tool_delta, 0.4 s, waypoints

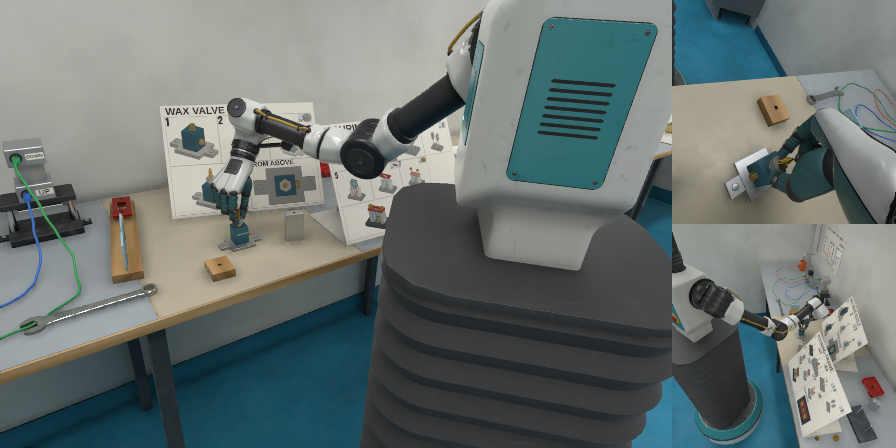R -206 489 926, 0 100 0, -36 0 -93, 6, tips 15 31 124, 16 61 126, 6 44 73, -10 40 65, -21 39 59. Base. Camera 1382, 2 47 88, 100 -5 0

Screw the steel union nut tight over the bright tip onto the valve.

R500500501500500542494t501515495i502487495m500500496r500500496l501501496 B500500500
